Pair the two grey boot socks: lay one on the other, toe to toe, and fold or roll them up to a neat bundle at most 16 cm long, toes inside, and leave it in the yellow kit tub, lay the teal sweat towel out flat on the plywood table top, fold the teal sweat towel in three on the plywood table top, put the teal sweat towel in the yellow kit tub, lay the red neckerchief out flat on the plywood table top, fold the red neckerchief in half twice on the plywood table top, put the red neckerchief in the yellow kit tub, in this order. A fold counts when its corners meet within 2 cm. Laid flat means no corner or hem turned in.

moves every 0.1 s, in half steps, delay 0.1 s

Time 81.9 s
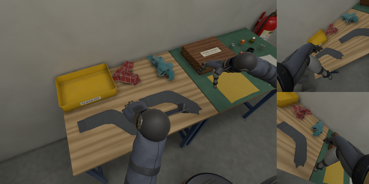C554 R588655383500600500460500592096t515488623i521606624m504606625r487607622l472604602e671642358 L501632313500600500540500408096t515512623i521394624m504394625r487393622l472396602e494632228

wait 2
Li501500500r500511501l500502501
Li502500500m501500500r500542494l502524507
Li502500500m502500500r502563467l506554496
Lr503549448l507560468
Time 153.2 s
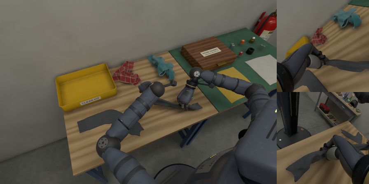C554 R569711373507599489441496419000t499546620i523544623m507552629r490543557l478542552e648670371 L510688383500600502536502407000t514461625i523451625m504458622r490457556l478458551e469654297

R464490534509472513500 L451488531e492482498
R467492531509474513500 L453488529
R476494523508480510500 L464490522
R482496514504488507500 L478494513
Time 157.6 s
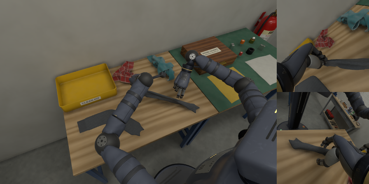C554 R565694393496600492454491412043t515517624i524574625m507575625r490540566l479539559e637664378 L501682392500600502536502407000t514461625i523451625m504458622r490457556l478458551e470649299

R532504576490514508500t500510500i500488500m500488500 L533462515500506498500
R524508560492512506500t500509500i500495500m500490500 L542454515501512496500
R514514534493508502500t500510500i500495500m500495500 L552444515501520494500
R507518514496504501500t500501500m500499500 L564438514502526492500
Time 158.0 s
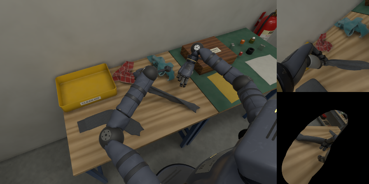C554 R571695408490598485446482418018t515529624i524563625m507561625r490540566l479539559e635663379 L509673395502600502530502405000t514461625i523451625m504458622r490457556l478458551e475645304

R503520503498500501500t501505498i499493499m499496499r500500499l500500499 L571434514502530490500
R500520500497500503500t500501500i500499500m500499500r500500501l500500501 L571434514501532490500e531466522
R500520500495500503500t501508498i500498499m500497499r500500499l500500499 L571434514501534490500e533460523
R500520500497500503500t500500501i500502501m500501501r500500501l500500501e498506500 L572436516502534490500e532448519
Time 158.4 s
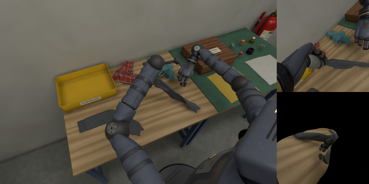C554 R572699409488598482445478419010t515533624i523558625m506559625r490540566l479539559e634664378 L524659398509600502508501400000t514461625i523451625m504458622r490457556l478458551e482637309

R500520500497500503500t500501500i500499500m500499500e498504500 L568440515502532490500e530434514
R500516500497500503500t500504499i499497499m500497499r500500498l500500499 L563440514502528490500e531430510
R500514500498500501500t499500501i500501500m500501500r499500500l500499500 L548454508502520492500e524446504
R500508500 L532470506501514494500e516464500
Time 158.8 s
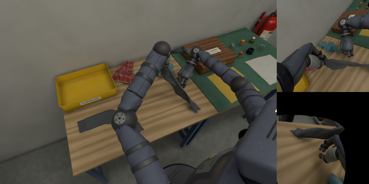C554 R572703409486597479446475420004t516537623i523556625m506557624r490540565l479539559e633665378 L539647401516599501486503401000t514461625i523451625m504458622r490457556l478458551e488624312

R498504500r500500501l500500501 L514484503e507482498
Rt500499500
R500500500
hold
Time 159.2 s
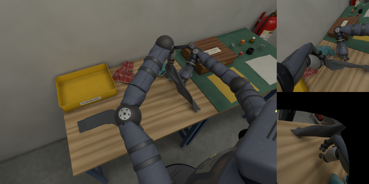C554 R571704409486597479446475420009t515535625i523559625m506559625r490540566l478539560e633666378 L542644402517598500482503402000t514461625i523451625m504458622r490457556l478458551e490622312

L500500500
hold
hold
L500500500
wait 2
L500498500
R497500495498500501500 L502494500
R490502489495500503500 L504488499e504486499
